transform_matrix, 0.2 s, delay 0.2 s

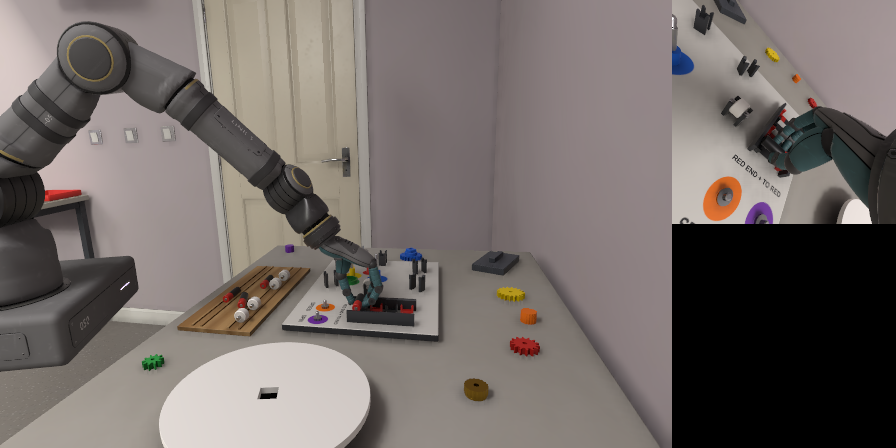R 597 -11 41, 0 1 -100, 94 -35 0, 12, tips 13 28 104, 20 52 106, 5 53 105. Base. Camera 502 -658 319, 10 97 -22, 99 -11 -5
matrix: 0.345 0.939 -0.001 0.597 0.938 -0.345 0.011 -0.011 0.010 -0.005 -1.000 0.041; gripper: 0.012; thumb: 0.013 0.028 0.104; index: 0.020 0.052 0.106; middle: 0.005 0.053 0.105
base: 0.000 0.000 0.000

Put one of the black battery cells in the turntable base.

matrix: 0.338 0.941 -0.001 0.599 0.941 -0.338 0.011 -0.013 0.010 -0.004 -1.000 0.049; gripper: 0.017; thumb: 0.013 0.025 0.104; index: 0.020 0.055 0.106; middle: 0.005 0.055 0.105
